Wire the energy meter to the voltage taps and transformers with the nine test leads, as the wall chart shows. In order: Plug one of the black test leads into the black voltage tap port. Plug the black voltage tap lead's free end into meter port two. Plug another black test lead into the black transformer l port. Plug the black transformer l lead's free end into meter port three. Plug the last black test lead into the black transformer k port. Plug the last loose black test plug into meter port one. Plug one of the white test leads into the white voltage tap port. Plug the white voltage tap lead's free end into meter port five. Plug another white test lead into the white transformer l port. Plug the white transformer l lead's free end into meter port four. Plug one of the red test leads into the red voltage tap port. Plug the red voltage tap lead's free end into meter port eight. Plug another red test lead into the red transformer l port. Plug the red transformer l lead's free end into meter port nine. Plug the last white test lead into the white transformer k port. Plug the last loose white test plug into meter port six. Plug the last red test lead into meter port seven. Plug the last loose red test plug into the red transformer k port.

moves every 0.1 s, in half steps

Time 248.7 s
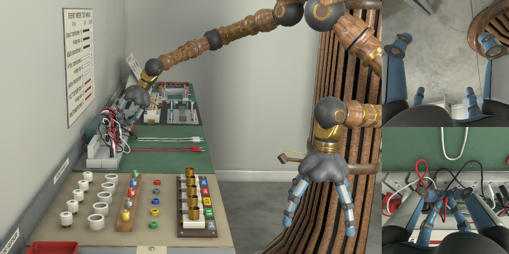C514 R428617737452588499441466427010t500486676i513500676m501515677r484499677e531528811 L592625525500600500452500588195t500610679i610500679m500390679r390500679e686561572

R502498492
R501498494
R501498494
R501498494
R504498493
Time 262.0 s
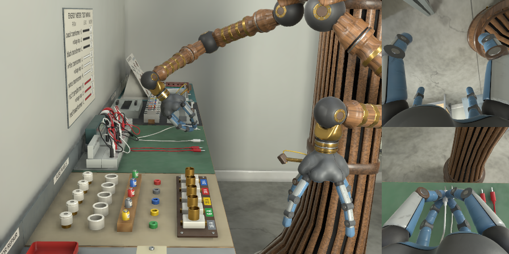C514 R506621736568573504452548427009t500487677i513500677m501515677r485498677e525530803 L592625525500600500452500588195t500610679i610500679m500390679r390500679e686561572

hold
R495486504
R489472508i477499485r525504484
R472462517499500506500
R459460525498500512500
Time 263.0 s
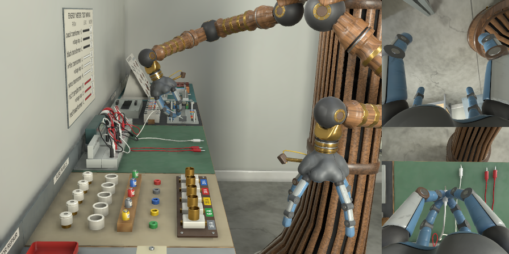C514 R485607746543590503440531426009t500487677i513500677m501515677r485498677e528516813 L592625525500600500452500588195t500610679i610500679m500390679r390500679e686561572

R441476532500500537500
R440480531500500537500
R439482532498500537500
R440482531498500537500
R440484531499500538500e532486529
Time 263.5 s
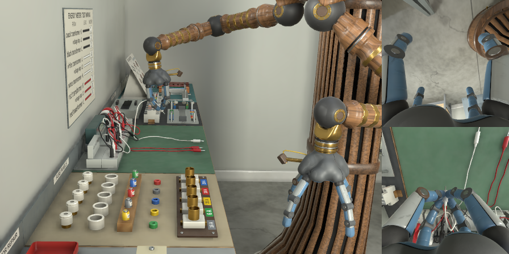C514 R466602755510599502433508426009t500487677i513500677m501515677r485499677e535511821 L592625525500600500452500588195t500610679i610500679m500390679r390500679e686561572

R441488529499500538500i477498484m495475484r525506483
R438490530498500537500
R438492530498500537500
R438494530499502538500e534514521
R438500530498502540500e532524516
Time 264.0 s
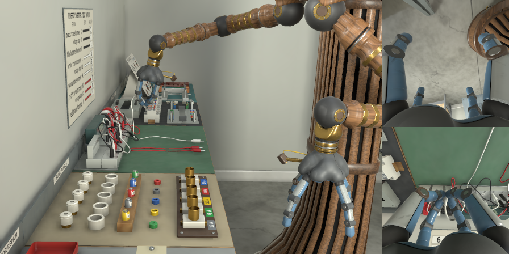C514 R447600763475597501435484426009t500487677i513500676m501515677r485499677e544512827 L592625525500600500452500588195t500610679i610500679m500390679r390500679e686561572

R438506530498500537500e533532514
R433520529498500533500i476500484m499474483r525501484e523542504
R433536529500500530500e513550493
R449550522501500519500e502546488
R470554513
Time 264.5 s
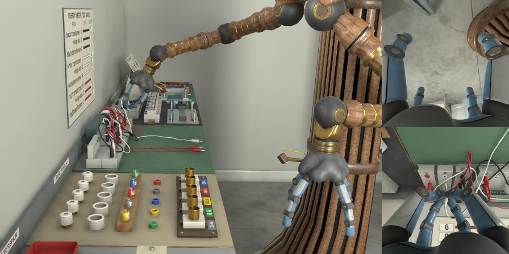C514 R429606771451587500441467426009t500487677i513500677m502515677r485498677e548522827 L592625526500600500452500588195t500610679i610500679m500390679r390500679e686561572

R488546505
R500532500
R504516500
hold
hold
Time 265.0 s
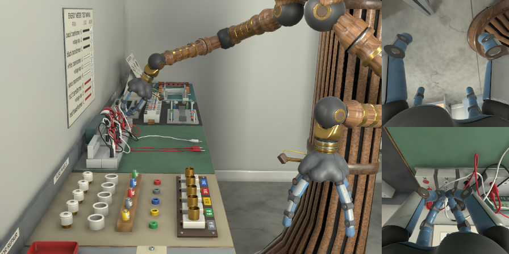C514 R427614772450586500442466426009t500487677i513500677m502515677r485498677e548526825 L592625525500600500452500588195t500610679i610500679m500390679r390500679e686561572

hold
R497504496497500498500
R495508493495500497500
R498508495
R501508498
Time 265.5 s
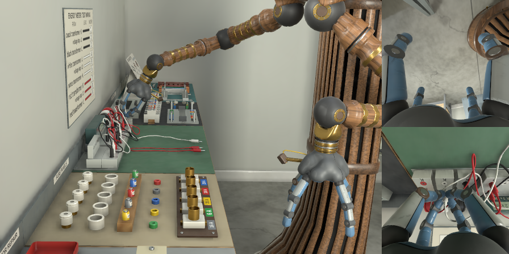C514 R426616771451587498441465427009t500487677i513500677m502515677r485498677e547527824 L592625525500600500452500588195t500610679i610500679m500390679r390500679e686561572

R502506501
R503504499
R506502501
R507500504
R509498505
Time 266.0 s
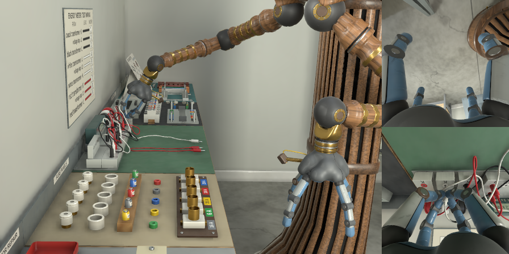C514 R426617771451587498441465427009t500487677i513500677m502515677r485498677e547528824 L592625525500600500452500588195t500610679i610500679m500390679r390500679e686561572

R509498505
R509498505
R509498505
R509498505
R507498504
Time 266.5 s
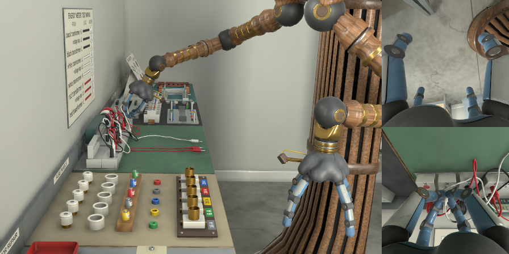C514 R429617773451587498441465427009t500487677i513500677m502515677r485498677e549528825 L592625525500600500452500588195t500610679i610500679m500390679r390500679e686561572

R507498504
R509498505
R509498505
R507498504
R502498501e494492499
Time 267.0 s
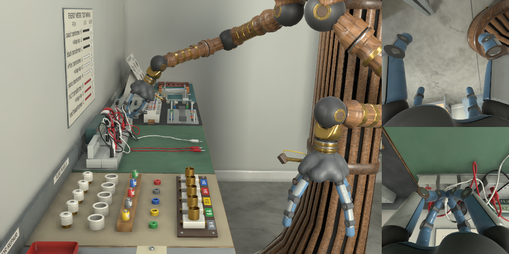C514 R430617774451587498441465427009t500487677i513500677m502515677r485498677e551528826 L592625525500600500452500588195t500610679i610500679m500390679r390500679e686561572

R497498498501500498500
R496498495
R497498494
R496498495
R496498495
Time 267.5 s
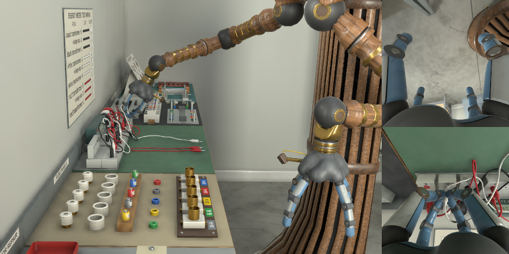C514 R428617773452588498441466427009t500487677i513500677m502515677r485498677e549527825 L592625525500600500452500588195t500610679i610500679m500390679r390500679e686561572

R496498495
R496498495
R496498495
R496498495
R499502497
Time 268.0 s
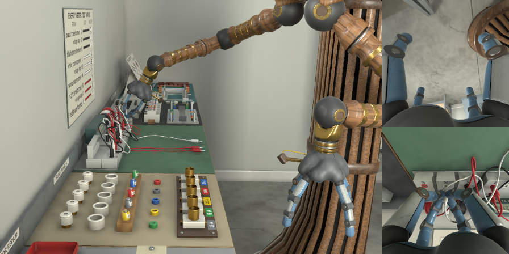C514 R427617771452588498441466427009t500487677i513500677m502515677r485498677e547527824 L592625525500600500452500588195t500610679i610500679m500390679r390500679e686561572

R501508498
hold
hold
hold
hold
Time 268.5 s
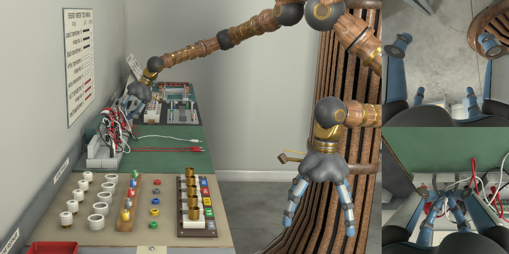C514 R427618771452588498441466427009t500487677i513500677m502515677r485498677e547528824 L592625525500600500452500588195t500610679i610500679m500390679r390500679e686561572

hold
R503496499
R503492499
R502488501
R502490501
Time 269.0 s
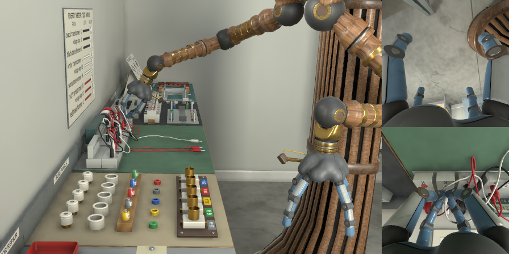C514 R427617771452588498441466427009t500487677i513500677m502515677r485498677e547528824 L592625525500600500452500588195t500610679i610500679m500390679r390500679e686561572

R505494503
R510496508
R512498511
R514500512
R516500513
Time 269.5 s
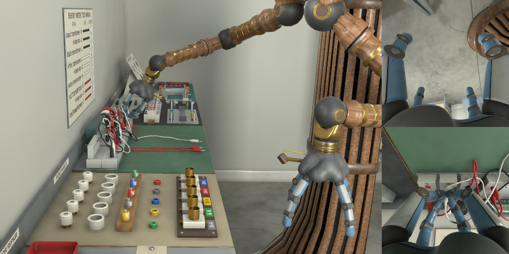C514 R429617774452587498441466427009t500487677i513500677m502515677r485498677e549527826 L592625525500600500452500588195t500610679i610500679m500390679r390500679e686561572

R514500512
R515498510
R515498510
R511498509
R505496503
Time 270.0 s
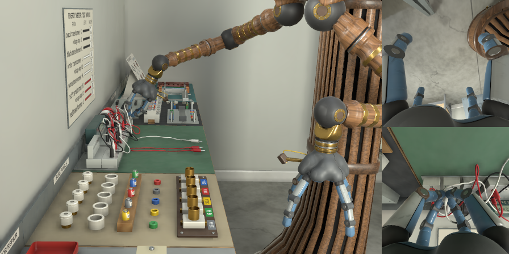C514 R432617776452587498441466427009t500487677i513500677m502515677r485498677e553527828 L592625525500600500452500588195t500610679i610500679m500390679r390500679e686561572

R499488497
R494480494
R489478487e482486495
R483482481e475486491
R481492480
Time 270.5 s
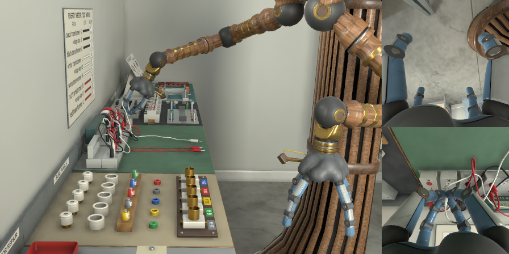C514 R429613773452588498441466427009t500487677i513500677m502515677r485498677e550525827 L592625525500600500452500588195t500610679i610500679m500390679r390500679e686561572

R485500482
R491504488
R498508495
R501506498499500502500
hold
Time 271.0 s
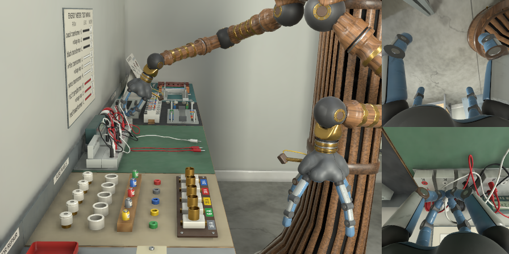C514 R427615771451587498441466427009t500487677i513500677m502515677r485498677e547526825 L592625525500600500452500588195t500610679i610500679m500390679r390500679e686561572

hold
R502498501500488500500
R501500503500476500500
R502502505500470500500
R503502504500466500500
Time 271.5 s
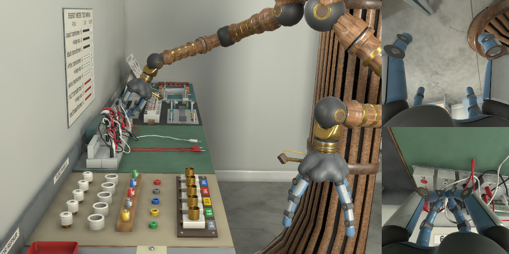C514 R427615771453587490455466417009t500487677i513500677m502515677r485498677e548524826 L592625525500600500452500588195t500610679i610500679m500390679r390500679e686561572

R503502504500464500500e499478506
R501502503500464500500
R500502500500470500500
R502504501500480500500
R502504501498490499500
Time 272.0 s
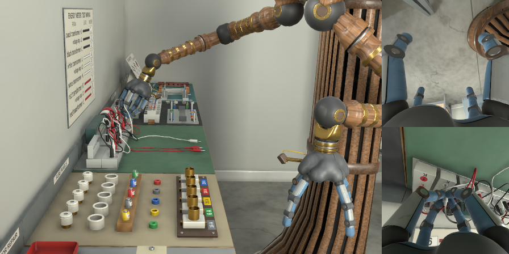C514 R427617772457588478478466408009t500487677i513500677m502515677r485498677e547521827 L592625525500600500452500588195t500610679i610500679m500390679r390500679e686561572

R502504501
R502506501
R503508499
hold
hold
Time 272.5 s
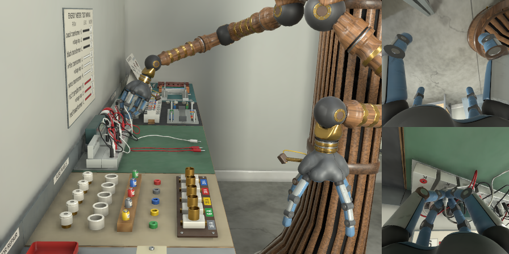C514 R427618772458588477479466409009t500487677i513500677m502515677r485498677e547522826 L592625526500600500452500588195t500610679i610500679m500390679r390500679e686561572

hold
hold
R501504498e497498498
R501508498500502500500e495498497
R503508499500512500500
R504510497500522500500
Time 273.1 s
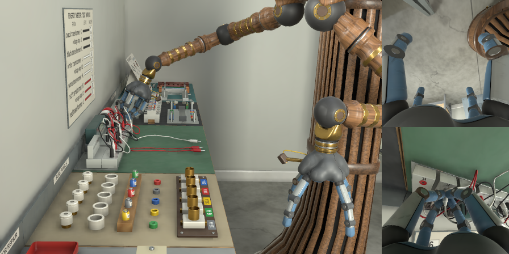C514 R427619772456588479473465410009t500487677i513500676m501515677r485498677e547522826 L592625525500600500452500588195t500610679i610500679m500390679r390500679e686561572

R503508495500530500500
R503506495502536501500
R503504495502536501500
R503502495500536500500
R502502497500538500500
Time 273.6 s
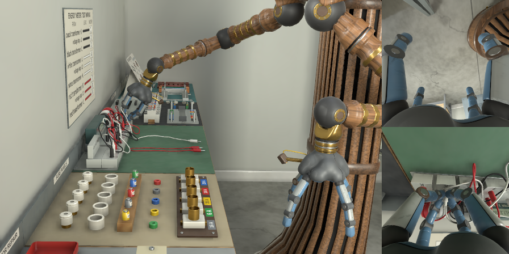C514 R427620771452588495446466423009t500487677i513500676m502515677r485498677e547527825 L592625525500600500452500588195t500610679i610500679m500390679r390500679e686561572

R500502496500538500500e491524484
R500502496500538500500
R500502496502538501500
R500502496502538501500
R500502496500536500500e481520476
